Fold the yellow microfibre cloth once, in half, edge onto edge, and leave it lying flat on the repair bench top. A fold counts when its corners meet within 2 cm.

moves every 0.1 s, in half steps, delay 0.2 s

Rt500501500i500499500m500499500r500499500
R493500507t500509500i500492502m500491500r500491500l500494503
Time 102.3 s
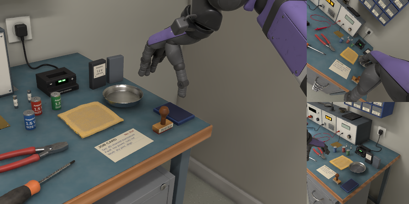C528 R508571403500600500433499574093t515490622i521603619m504605623r487605619l472601598e562544326

R480502517t500512500i500490503m500488500r500488500l500492504
R466504530t500511500m500488500r500489500l500493504
R452504540498500498500t500511500i500491502m500488500r500490500l501494503
R437504553t500511500i500490501m500488500r500489500l501493503
R424504565t500510500i500489501m500488500r500490500l501491503
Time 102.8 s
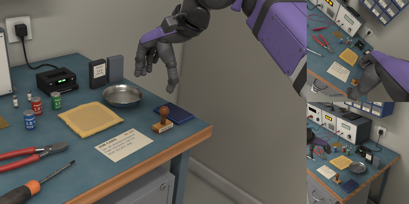C528 R502572408500600500433500574072t515504622i521592622m504590623r488591620l472593603e560544329

R419508570498498500500t500507500i500487500m500488500r500490500l500490503
R417506573t500505500i500488500m500488500r500489500l500489503
R414504575500500498500t500505500i500489500m500488500r500488500l500489502
R415508571498500498500t500506500i500490500m500494500r500489499l500488501
R415506573t500507500i500494500m500495500l500495500
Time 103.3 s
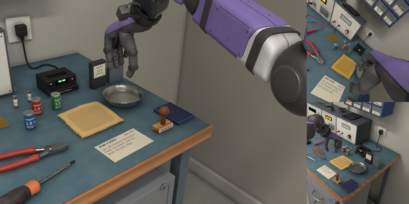C528 R481574427502600498433503574041t515516622i521573623m504571623r488574620l472577607e548539345

R416506575500500498500t500508500i500496500l500495500
R420508566t500509500r500499500
R429504562t501508498i500494499m500497499
R446504549500500500500t500504500i500499500m500500499
R458504537i500501500m500501500
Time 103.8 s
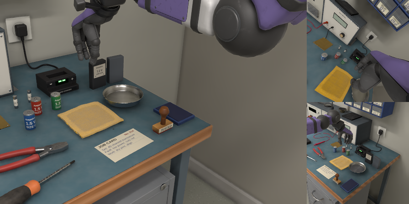C528 R460576445503600496432505574023t515528622i521565623m504565623r488567619l472569608e531525363

R475502524
R490502508
R498500502
hold
hold
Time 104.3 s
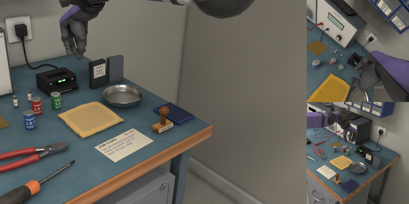C528 R454576450503600496432505573022t515529622i521566623m504566623r488567619l472568608e525517369

R500504500
R500516500e500514500
R500530500e500532500
R500544498e500544500
R500552500e500542502
R500552500e500540502
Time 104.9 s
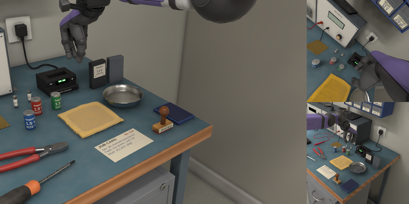C528 R454581450503600496432505573022t515529622i521566623m504566623r488567619l472568608e525522369

R500544500e500540500
R500538500e500542500
R500540500e500542500
R500540500e500542500
R500542500e500542500
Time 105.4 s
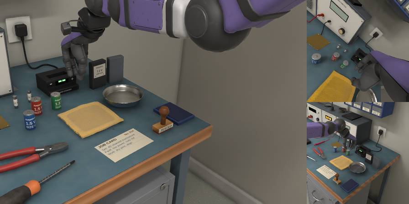C528 R454593450503600496432505573022t515529622i521566623m504566623r488567619l472568608e525533369

R500540500e500542500
R500540500e500542500
R500538500e500542500
R500532500e500542500
R500520500e500532500
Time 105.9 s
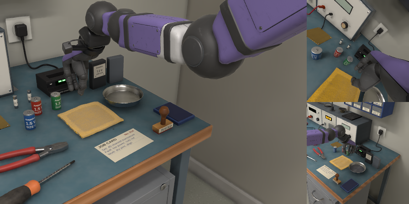C528 R454604450503600496432505573022t515529622i521566623m504566623r488567619l472568608e525544369

hold
hold
hold
hold
hold
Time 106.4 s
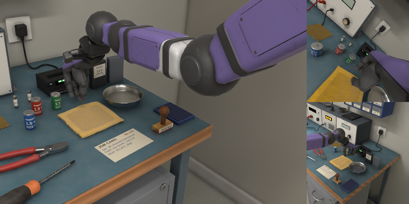C528 R454607450503600496432505573022t515529622i521566623m504566623r488567619l472568608e525548369

R500510500
R500520502500498500500
R500532502
R501534504
R501532504
R499522504
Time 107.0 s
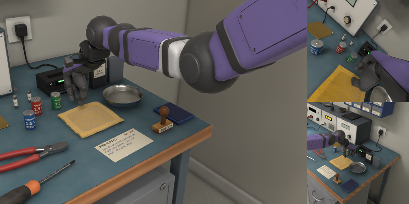C528 R454612451503600496432505573022t515529622i521566623m504566623r488567619l472568608e524547370

R498512502
hold
hold
hold
Rt500500499
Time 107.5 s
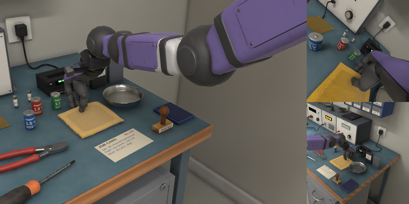C528 R454616451503600496432505573022t515529622i521566623m504566623r488567619l472568608e524545371

R500504500
R502506500
R502506500
R502508498
Rt500501500
hold
R502508498
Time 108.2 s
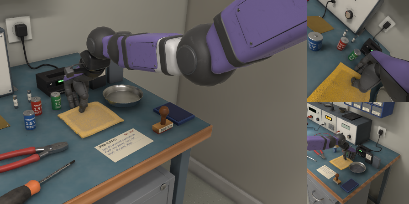C528 R454616451503600496432505573023t515528622i521566623m504565622r488567619l472568608e524545371

Rt500503500i500498500m500499500r500498500l500498500
Rt500504499m500500501r500494500l500495500
R503508496t501510497i500495499m500498500l500495500
Rt501516495i499493498m500496499r500496500l500496500
Rt501511497i500496499m500497499r500498500
Rt501509497i500496499m500497499
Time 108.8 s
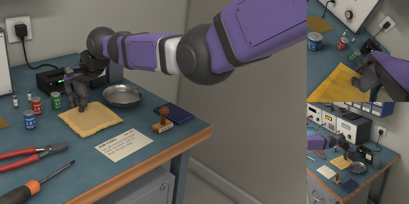C528 R454616452503600497432504573012t516535620i521561622m504564622r488561619l472563608e524545371

R505508497498500498500m500497499r500499500l500499500
R505510497t500504499i500497499m500496499r500499500
Ri500498500r500499500l500498500
Ri500498500r500499500
Rt500502500i500497500m500497500r500498500
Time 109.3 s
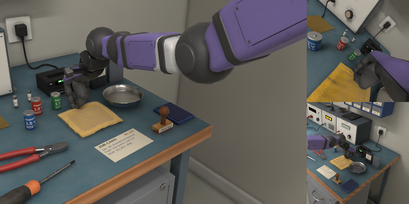C528 R454617452503600497432505573001t516544617i521557621m504562621r488559619l472561608e523545372

R505510495m500496500l501498500
Rt500504499i500496499m500495500r500497500l501497500
Rt500505499i499495499m500495500r500497500l500497500
Rm500495500r500497500l500497500
Rt501505499i500495498m500495499r500497500l500497500
